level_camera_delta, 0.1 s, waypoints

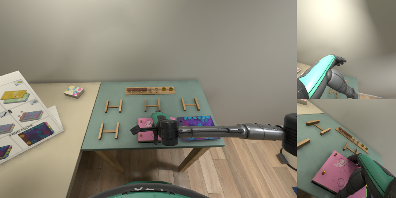R 30 544 271, -7 100 2, -3 -2 100, 96, tips 15 -19 120, 22 112 121, 4 109 124, -12 111 120, -27 101 104. L -59 35 367, 82 51 24, 36 -14 -92, 96, tips 15 12 123, 21 -106 124, 4 -106 125, -13 -107 122, -28 -104 102. Base. Head 0 48. Camera 565, 0 77 64, 100 0 0

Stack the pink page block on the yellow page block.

R500497500500500500500t500500499i500501499m500500499r500501499l500500500 L500499499500500500500 B500500500 E499500
